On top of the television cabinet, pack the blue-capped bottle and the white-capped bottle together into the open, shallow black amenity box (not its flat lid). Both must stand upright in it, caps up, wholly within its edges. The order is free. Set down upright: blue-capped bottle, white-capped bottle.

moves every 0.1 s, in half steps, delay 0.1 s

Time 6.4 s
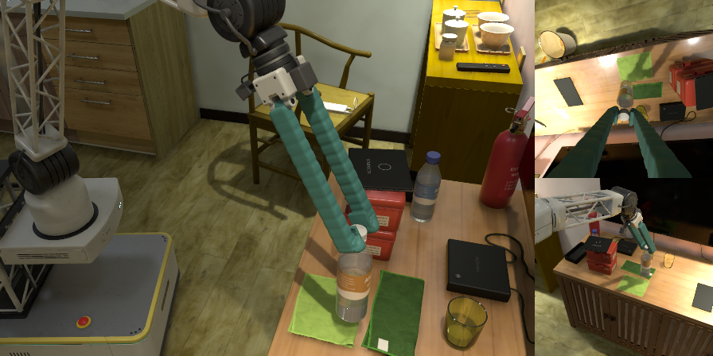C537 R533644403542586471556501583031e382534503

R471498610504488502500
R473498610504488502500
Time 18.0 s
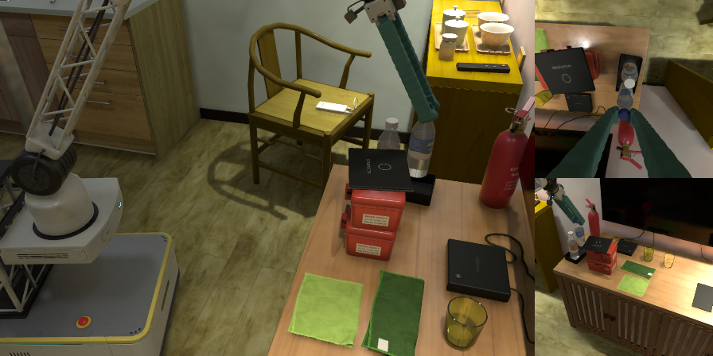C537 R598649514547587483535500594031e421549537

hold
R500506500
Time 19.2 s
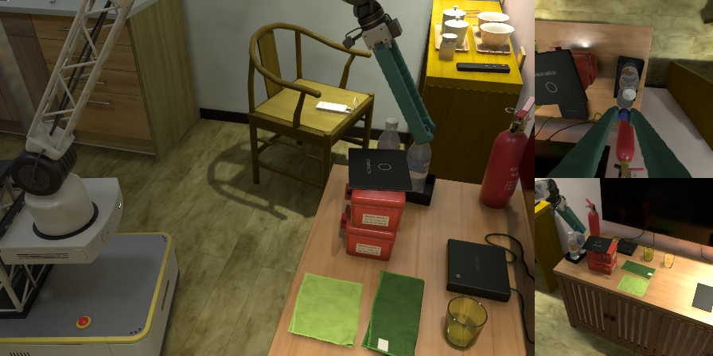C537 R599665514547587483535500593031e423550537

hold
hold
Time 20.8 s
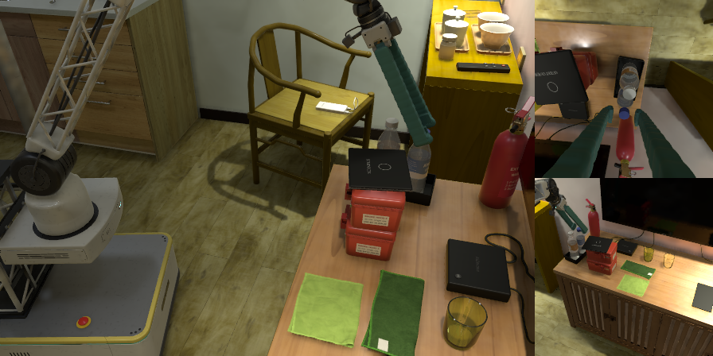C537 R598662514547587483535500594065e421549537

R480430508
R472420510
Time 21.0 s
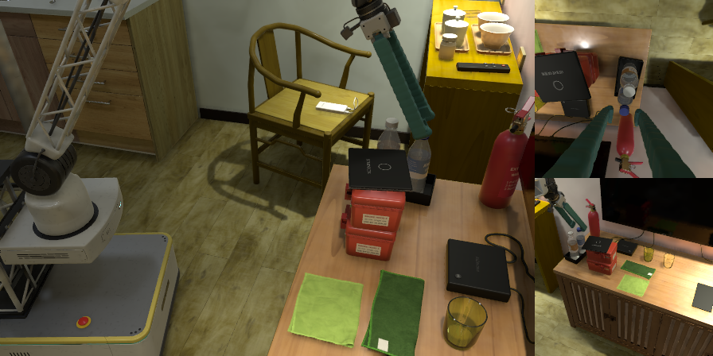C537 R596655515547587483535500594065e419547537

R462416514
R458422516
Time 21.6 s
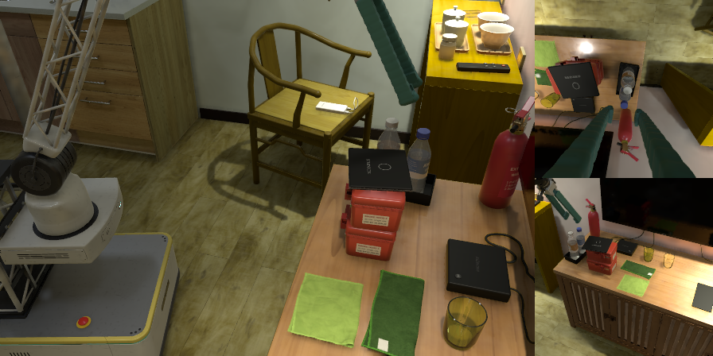C537 R585633519547586483535500594065e407540539

R494492502
hold
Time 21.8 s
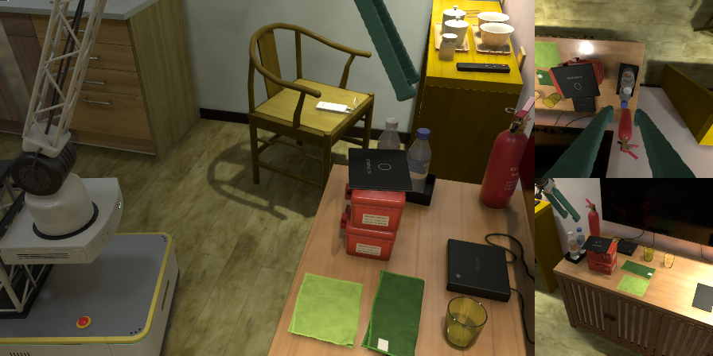C537 R584633519547587483535500594065e406540540

hold
hold
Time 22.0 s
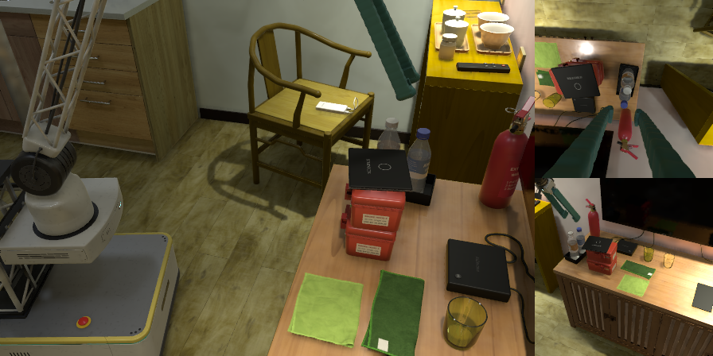C537 R584633519547587483535500594065e406540540

hold
hold
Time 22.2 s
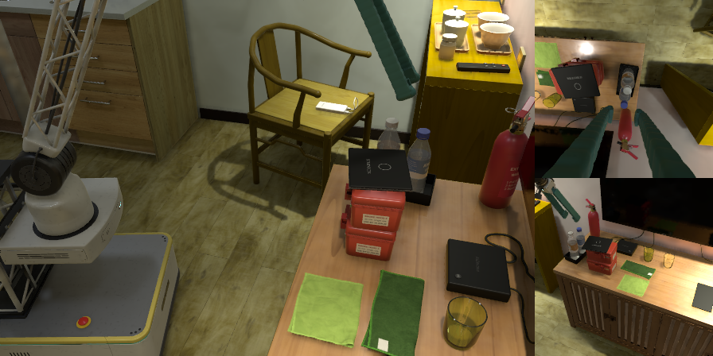C537 R584633519547587483535500593065e406540540

hold
hold
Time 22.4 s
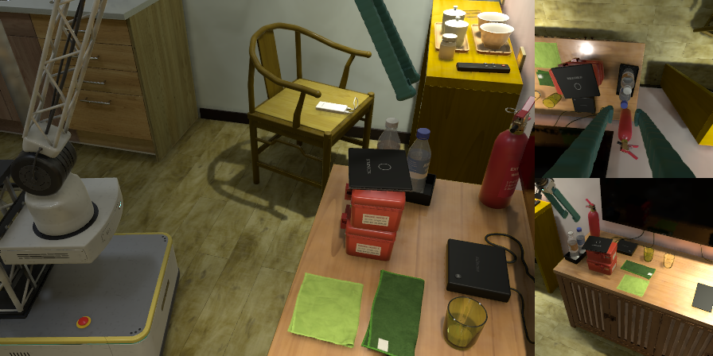C537 R584633519547587483535500593065e406540540

hold
hold
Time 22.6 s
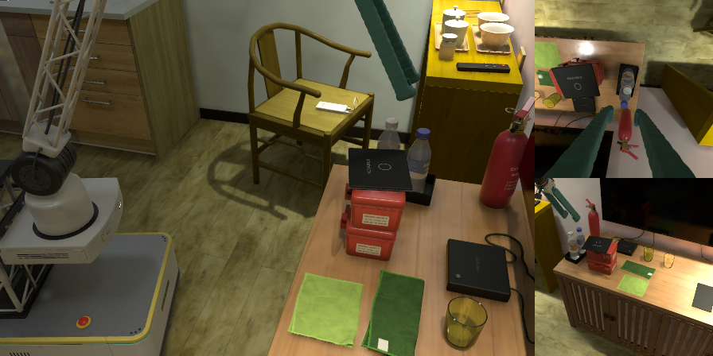C537 R584633519547587483535500593065e406540540

hold
hold
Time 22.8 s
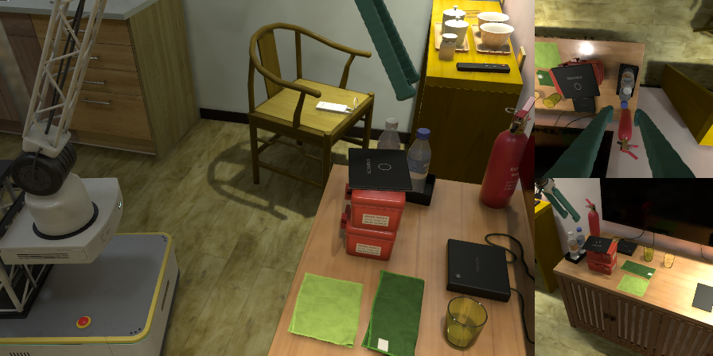C537 R584633519547587483535500593065e406540540

hold
hold
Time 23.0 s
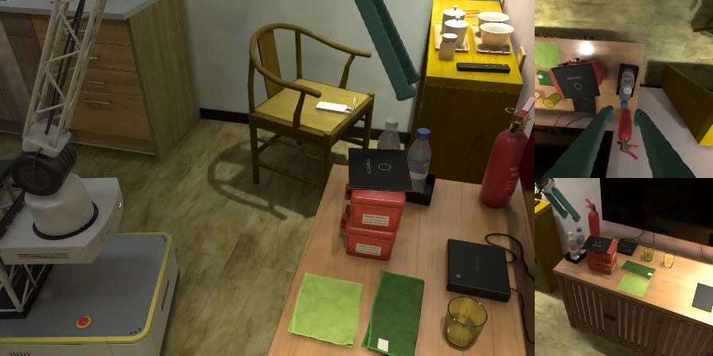C537 R584633519547587483535500593065e406540540

hold
hold
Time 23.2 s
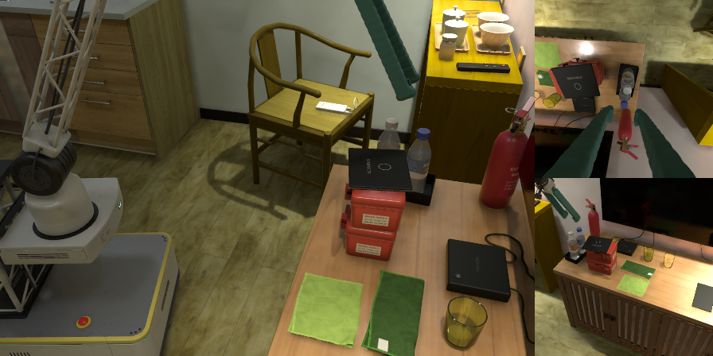C537 R584633519547587483535500593065e406540540

done
